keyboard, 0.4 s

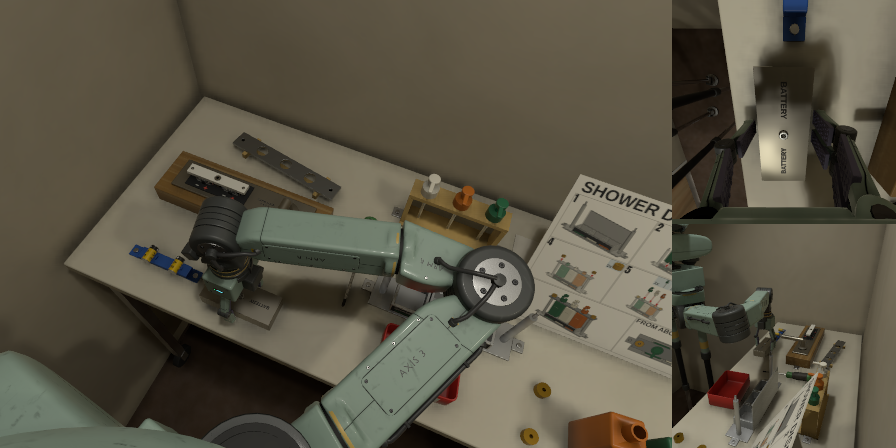R -122 767 302, 0 100 0, 38 0 93, 70. Base. Camera 797, 6 85 52, 100 -7 0

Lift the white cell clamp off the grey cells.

> a6 r82 w24
